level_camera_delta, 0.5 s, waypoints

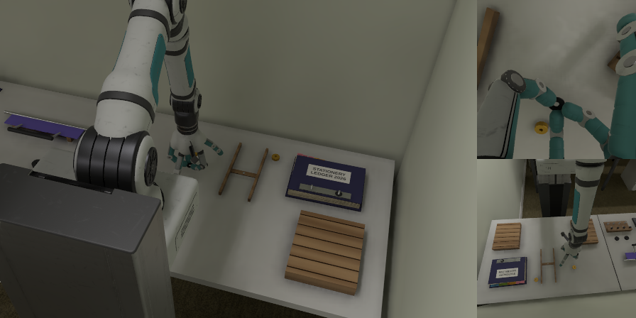R -122 1094 1104, 0 100 0, -77 0 64, 13, tips 0 -15 132, 100 -32 139, 9 12 132, -9 12 132, -101 -33 139. Base. Camera 1135, 2 69 72, 100 -2 0

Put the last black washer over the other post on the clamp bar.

R614482474500541500496t500502498i495502504m498499499r502499499l508502504 B500500500
